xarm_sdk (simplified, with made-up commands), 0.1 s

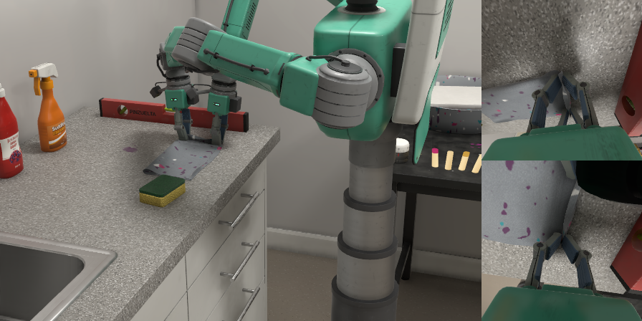R 422 -113 923, 12 4 -99, -3 -100 -5, 4. L 518 -118 922, -9 5 -99, -3 -100 -5, 4. Base. Camera -242 1584 1628, 31 -87 -39, -94 -33 -2
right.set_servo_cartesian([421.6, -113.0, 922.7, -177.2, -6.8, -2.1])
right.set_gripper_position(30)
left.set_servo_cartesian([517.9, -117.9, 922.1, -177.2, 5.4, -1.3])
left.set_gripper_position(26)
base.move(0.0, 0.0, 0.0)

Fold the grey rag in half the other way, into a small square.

right.set_servo_cartesian([421.7, -112.2, 919.3, -177.3, -6.7, -2.1])
right.set_gripper_position(26)
left.set_servo_cartesian([518.7, -117.1, 918.5, -177.2, 5.6, -1.4])
left.set_gripper_position(6)
